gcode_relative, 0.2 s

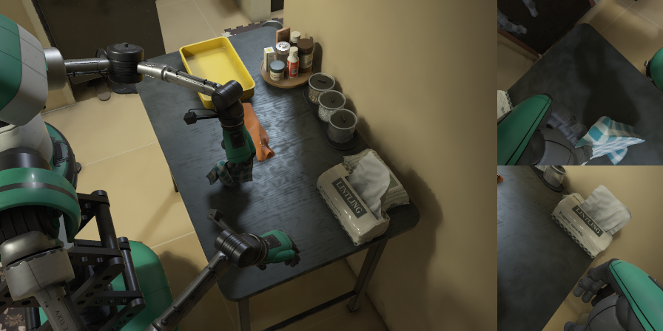R 491 -323 127, 1 -1 -100, 97 26 0, 35, tips 15 22 124, 21 71 126, 4 71 125, -12 71 121, -28 74 109. L 506 -11 125, 1 35 -94, 0 94 35, 0, tips 15 -36 125, 22 -51 126, 4 -52 126, -13 -47 121, -27 -49 109. Base. Camera 278 -775 1127, 21 58 -79, 93 -37 -2

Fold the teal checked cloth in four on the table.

T1 G91 G1 X0.0 Y0.0 Z0.0 A0.0 B0.0 C0.0 S34.4
T2 G91 G1 X6.7 Y-1.8 Z17.6 A-6.0 B-0.9 C2.5 S0.0
